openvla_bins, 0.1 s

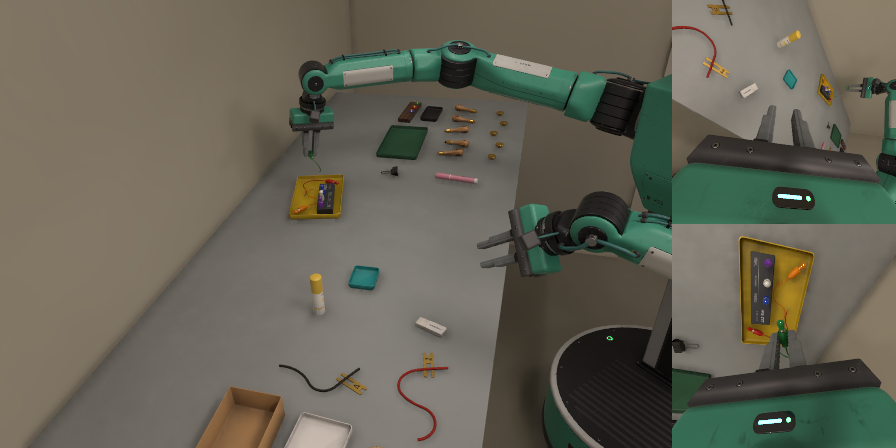R -71 -199 1560, -7 82 57, -96 10 -26, 13. L 266 53 1001, -59 27 76, -12 -96 25, 24. Camera 832, -7 -83 -55

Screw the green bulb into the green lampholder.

128 128 129 128 128 128 0 128 128 128 128 128 128 55
